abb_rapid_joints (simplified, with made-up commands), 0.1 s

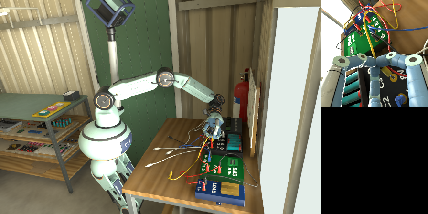R joints -19 64 58 -60 87 -73, 612 -5 91, 2 -89 -46, -42 41 -81, 0, tips 0 -4 134, 9 6 133, -6 4 135. Torso joints 299. Base. Camera 714 -1019 711, -33 86 -39, 94 32 -9
MoveAbsJ [-19.0,64.0,57.9,-59.5,86.8,-72.5], v10, fine, tool0;
g_MoveTo 0.0;
Set_thumb [0.0,-4.3,134.2];
Set_index [9.5,6.3,132.8];
Set_middle [-6.0,4.3,134.9];
Set_torso [299.0];
Set_base [0.0,0.0,0.0];

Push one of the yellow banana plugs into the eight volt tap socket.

MoveAbsJ [-18.8,65.0,57.1,-59.7,86.5,-72.5], v60, fine, tool0;
Set_thumb [0.0,2.9,129.0];
Set_index [3.1,1.2,128.4];
Set_middle [3.2,-1.7,127.6];
Set_base [0.2,0.0,0.0];
